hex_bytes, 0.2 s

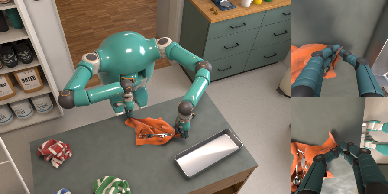R -97 1202 895, 4 100 -8, -32 9 94, 0, tips 0 1 144, 12 6 143, -12 1 146. L 184 1197 765, 0 100 1, 56 1 -83, 0, tips 0 6 145, 12 -5 148, -12 -9 149. Base. Camera 2101, -1 76 66, 100 1 0

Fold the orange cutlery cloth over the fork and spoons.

800800800800800800FFF800800800800800800800800800800800800800800800FFF800800800800800800800800800800800800
